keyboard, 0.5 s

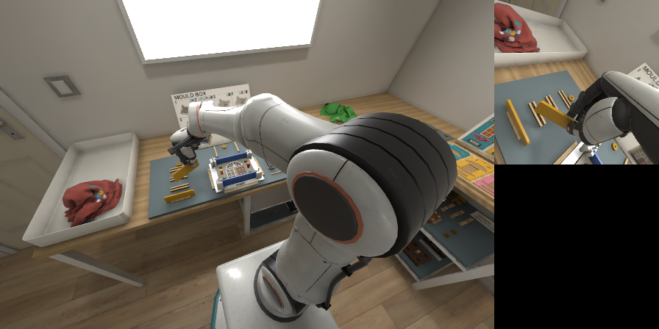R -236 517 490, -1 100 1, -76 -2 65, 0, tips 21 55 176, 34 76 179, 9 77 178, -15 60 80, -31 59 73. Base. Camera 669, 0 73 68, 100 0 0

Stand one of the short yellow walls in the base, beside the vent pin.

> d32 w19 q22 j1 x1
